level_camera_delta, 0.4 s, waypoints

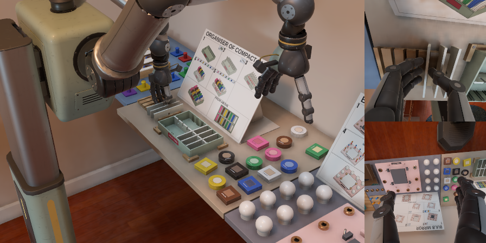R 226 595 981, 0 100 0, -53 0 85, 126, tips 0 -75 145, 23 74 147, 0 74 147, -23 74 147. L -105 978 1648, 1 100 -4, 54 -4 -84, 10, tips 0 15 145, 23 -12 146, 0 -13 146, -23 -13 147. Base. Camera 1020, -2 55 84, 100 3 0

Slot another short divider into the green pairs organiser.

R500500500500500500500i500500500m500500500r500500500 L500500500501501501493t500495500i500504500m500504500r500505500 B500500500
